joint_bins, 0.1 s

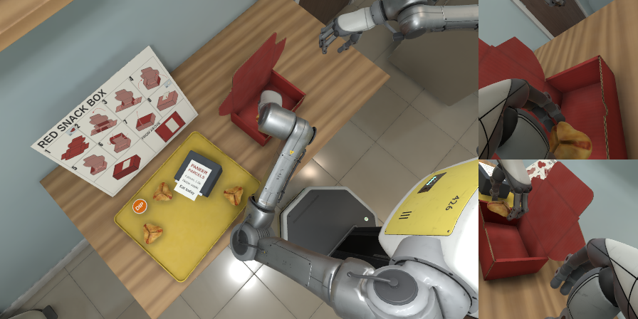R joints 25 74 -30 128 69 -50 9, 565 -284 171, 10 10 -99, 70 70 14, 38, tips 14 24 134, 25 77 135, 6 78 135, -12 79 131. L joints 35 23 -42 120 31 -87 10, 574 17 108, 13 9 -99, -59 81 0, 54, tips 13 -14 134, 26 -86 135, 7 -83 136, -11 -46 60. Torso joints 777. Base. Camera 375 346 939, 18 -18 -97, -71 -71 0

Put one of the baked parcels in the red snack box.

128 128 128 128 128 128 128 94 128 128 128 128 128 128 128 128 128 128 128 128 123 128 125 122 124 136 125 97 128 128 128 128 128 128 128 128 128 128 128 128 128 128 128 128
